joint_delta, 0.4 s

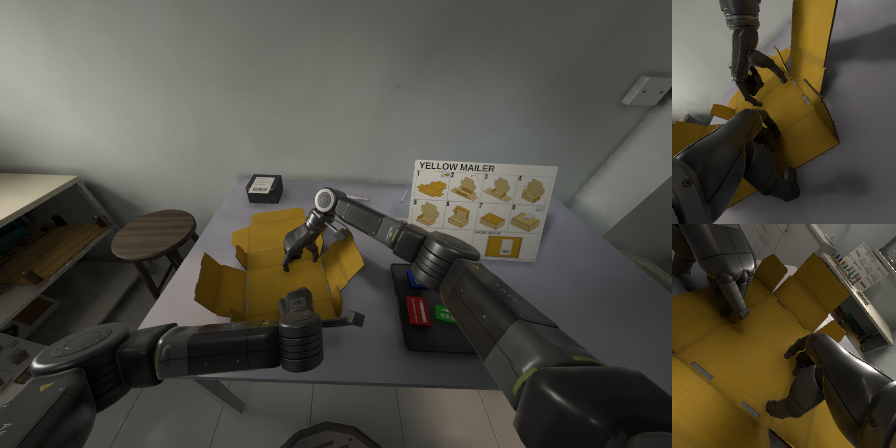R joints 74 17 -70 55 100 -74 -72, 563 -40 16, 1 1 -100, -19 98 0, 49, tips 13 2 124, 15 90 125, 6 43 73, -10 40 65, -21 40 58. L joints 66 15 -92 115 17 -99 95, 402 -30 2, 10 0 -100, -100 0 -10, 33, tips 16 -12 109, 16 -77 108, 6 -43 74, -10 -41 66, -22 -39 59. Torso joints 218. Base. Head -15 36. Camera 130 -22 562, 72 -20 -67, -25 -97 3

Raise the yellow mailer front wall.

R488497495489495506489498t502502501i501501500m500500500r500500500l499499500 L522499531505525486481484t500491496i500500500m500500500r500500500l500500500 T499 B500500500
